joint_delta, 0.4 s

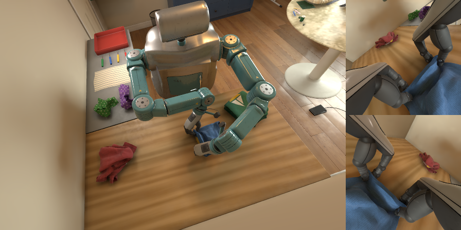R joints 102 -2 -95 101 72 -115 172, 459 12 19, 10 15 -98, 37 -92 -11, 3, tips 15 33 124, 21 51 125, 6 53 126. L joints 94 19 -78 70 102 -74 -38, 569 36 20, -16 10 -98, -3 99 11, 3, tips 15 -32 124, 21 -49 125, 5 -51 126. Torso joints 151. Base. Camera 859 -45 818, -55 -5 -83, 8 99 -12

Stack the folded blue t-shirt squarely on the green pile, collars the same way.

R530495517504532496501497t506541479i497473486m500483491 L531514490518522489515497t505459479i496526485m500515492 T499 B500500500
